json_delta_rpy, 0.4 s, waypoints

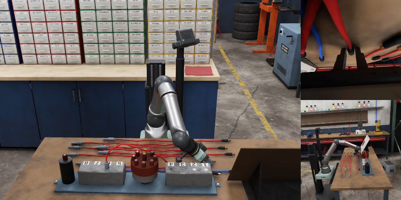R 525 269 16, -26 66 -71, -93 -37 -1, 21. Base. Camera 1818 38 917, -91 -4 -41, -3 100 -2

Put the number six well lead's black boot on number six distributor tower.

{"arm": {"position": {"x": -0.5, "y": -0.8, "z": -1.9}, "rotation": {"roll": -0.4, "pitch": 0.2, "yaw": 0.0}, "grip": 0.00}, "base": {"forward": -0.1, "left": 0.1, "turn_left": 0.0}}
